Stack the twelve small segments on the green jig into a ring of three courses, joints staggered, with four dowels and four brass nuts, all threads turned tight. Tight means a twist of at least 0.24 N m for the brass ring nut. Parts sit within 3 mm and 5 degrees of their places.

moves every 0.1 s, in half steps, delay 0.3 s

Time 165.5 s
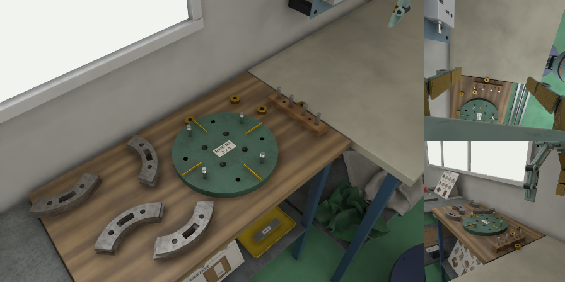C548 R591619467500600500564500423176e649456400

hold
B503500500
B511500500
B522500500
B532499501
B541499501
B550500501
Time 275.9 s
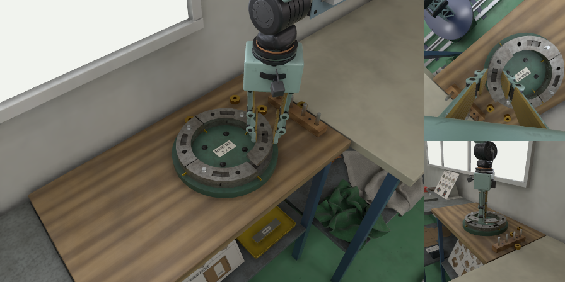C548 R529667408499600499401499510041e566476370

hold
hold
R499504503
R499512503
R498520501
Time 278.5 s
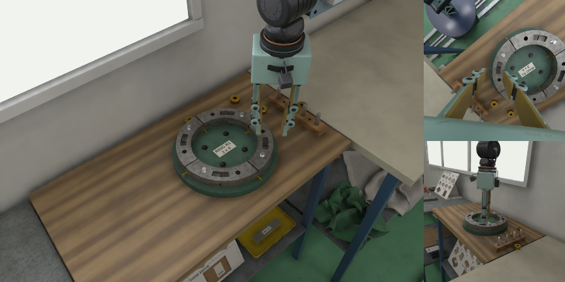C548 R537664416499600500401499510052e574475375

R567502567
R547504550
R532506534
R518508517
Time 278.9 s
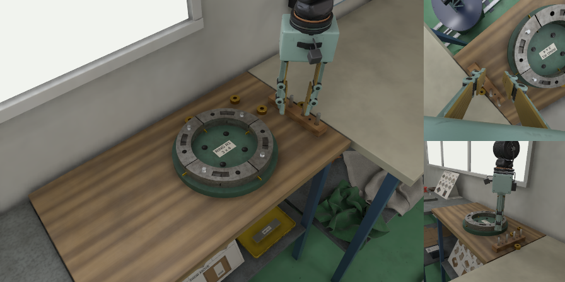C548 R554664433498600498401499510052e586476386

R509506508
R501504504
R500502500
hold
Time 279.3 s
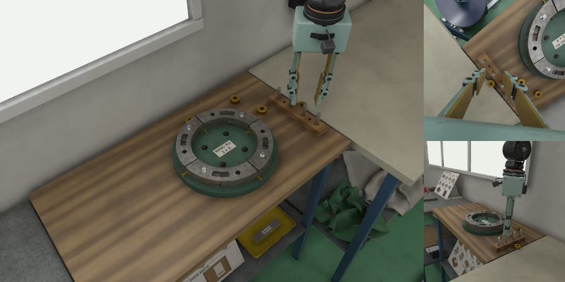C548 R560665440499600499401499510052e588478389

hold
R500508500500500500484
R500518500
R500522500
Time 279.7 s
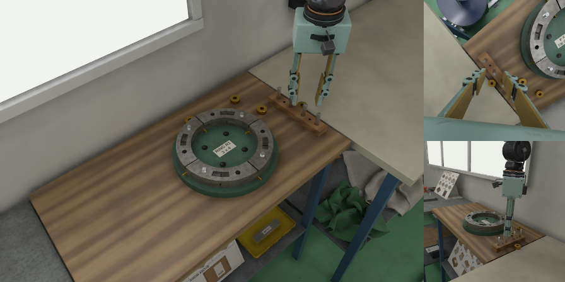C548 R560665440500600500401500510052e588478389

R500520500
R500514500
R500510500
hold
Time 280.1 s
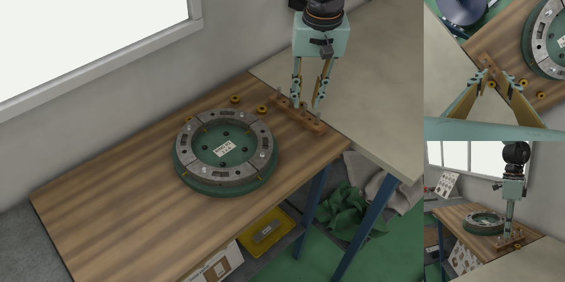C548 R560669440500600499401500510036e587481392

R500502500
hold
hold
R500500500500500500464
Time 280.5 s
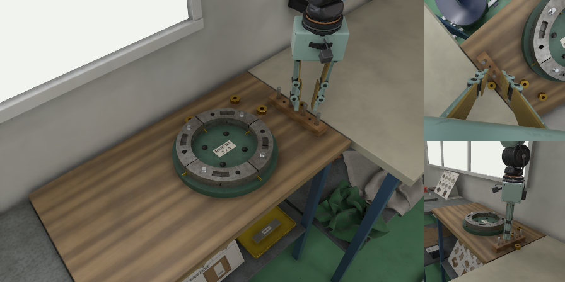C548 R560671440500600500401500510036e586481392

hold
hold
hold
hold
hold
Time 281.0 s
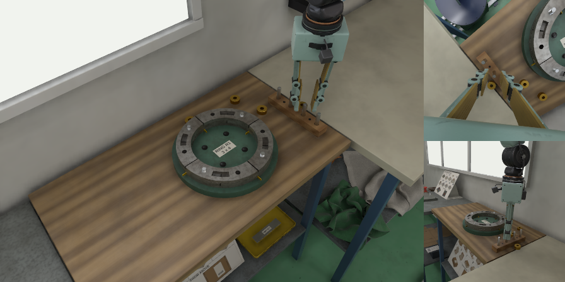C548 R560671440500600500401500510023e586481392

hold
hold
R500486500
R500472500
R492450496
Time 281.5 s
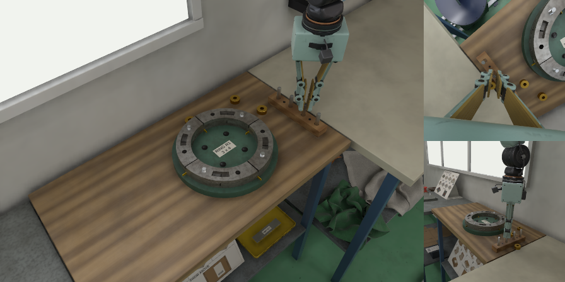C548 R560671440500600500401500510010e586481392

R481436491
R454444479
R427466468
R401490457
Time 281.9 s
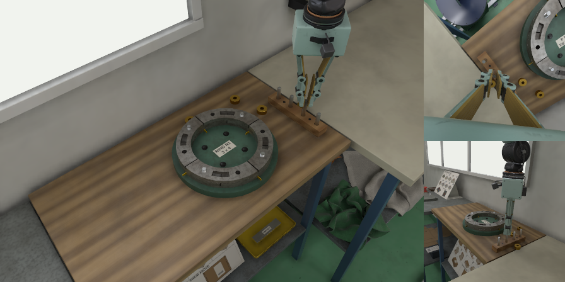C548 R559663440499600500401499510010e588475386

R388496451
R386500450
R386500450
R386502450
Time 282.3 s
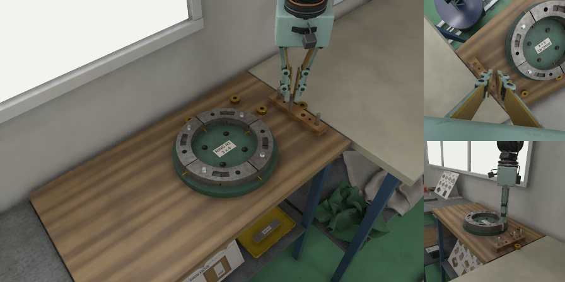C548 R542656432501600500401501510010e577474377

R386502450
R386500450
R385500448
R386502450
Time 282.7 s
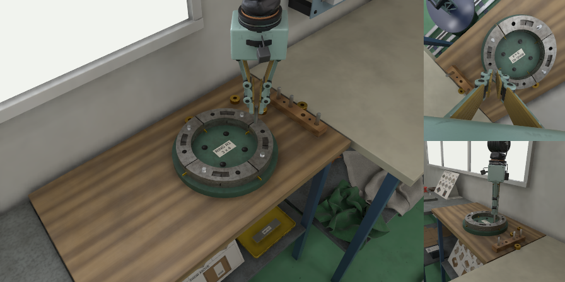C548 R518657421502600500401502510010e563477370

R388502451
R403502457
R420502466
R444502475
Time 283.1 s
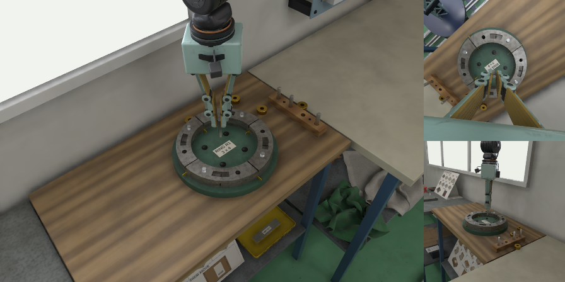C548 R493656410502600500401502510010e550482362

R464506484
R481508493
R491506497
R496504499
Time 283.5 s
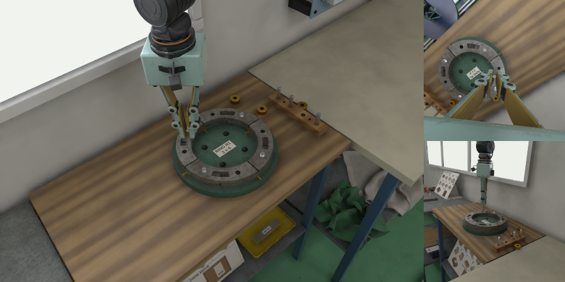C548 R478657403501600500401501510010e543486358

hold
hold
hold
R502506499
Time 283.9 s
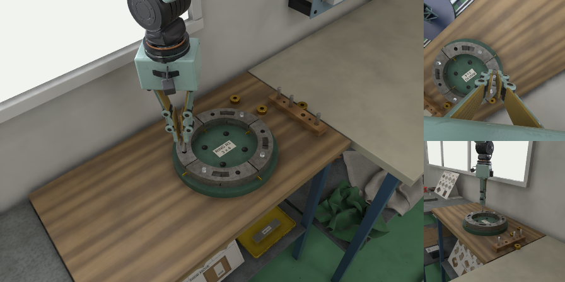C548 R476658403500600500401500510010e542486359

R502514499
R500520500
R500524500
R500528500
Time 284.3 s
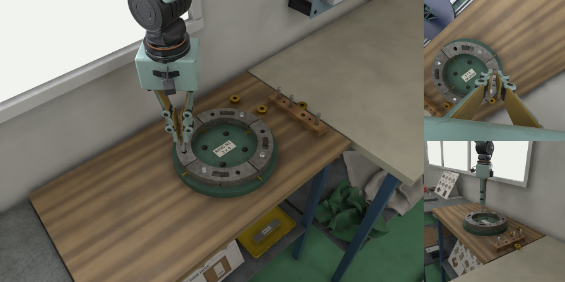C548 R476659403500600500401500510010e542487359

R500532500
R500532500
R500530500
R500522500
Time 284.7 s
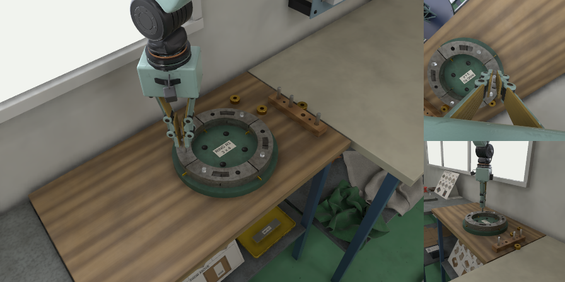C548 R476665403500600499401500510010e539490361

R500514500
hold
hold
R500502500500500500526
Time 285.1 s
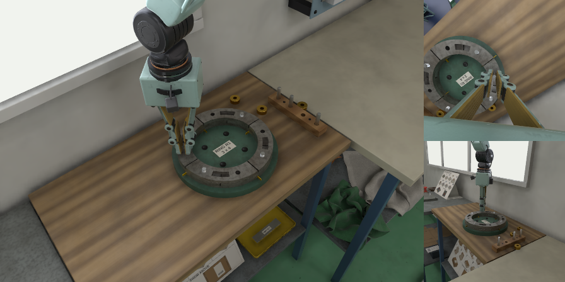C548 R476670403500600499401500510010e537493362

hold
hold
hold
hold
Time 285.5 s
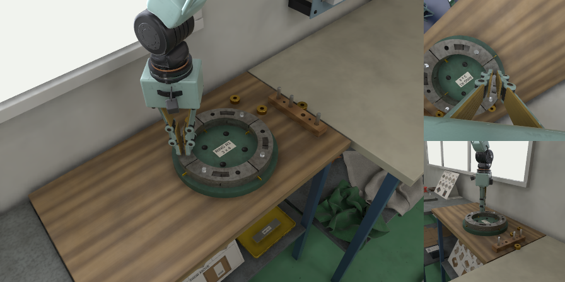C548 R476671403500600500401500510014e537493362

hold
R500498500
R500486500
R505474503
R520466517
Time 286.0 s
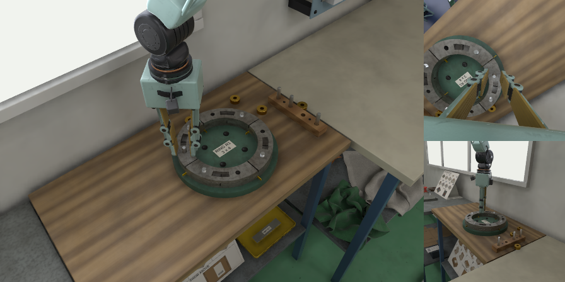C548 R476671403500600500401500510036e537493362

R540468534
R565480553
R584494568
R594502580
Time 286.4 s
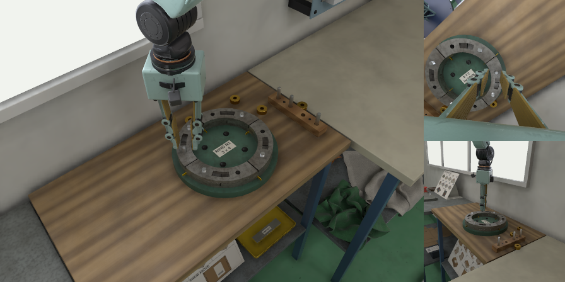C548 R480664406500600500401500510036e542489363

R599500582
R599498582
R599500582
R598500580
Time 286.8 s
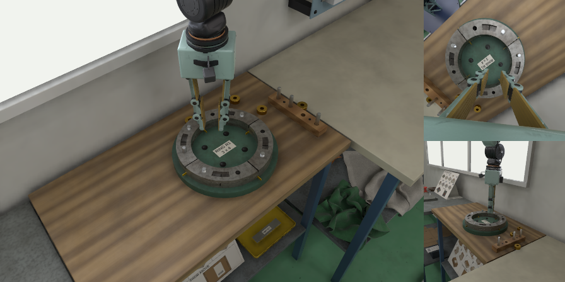C548 R500664422499600499401499510036e554486373

R599500582
R599500582
R596500579
R585500570
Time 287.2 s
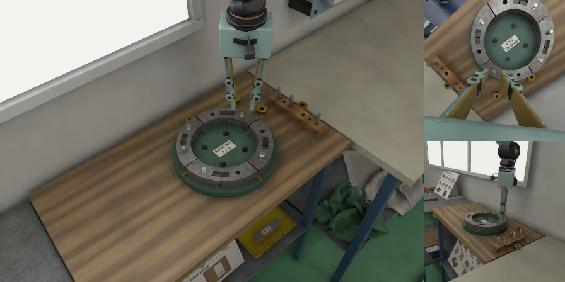C548 R521664440498600499401498510036e567485385

R571502560
R551504543
R532506530
R515508516
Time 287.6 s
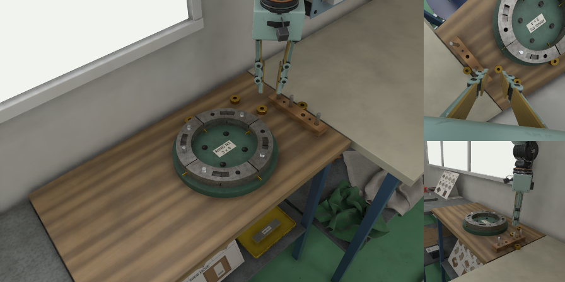C548 R540664455498600498401498510036e579486394

R507508508503500497500
hold
hold
hold
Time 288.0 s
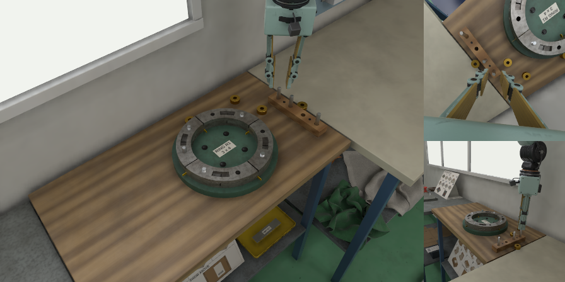C548 R545665460499600499401499510036e581488397

R500508500
R500518500
R500524500
R499522498
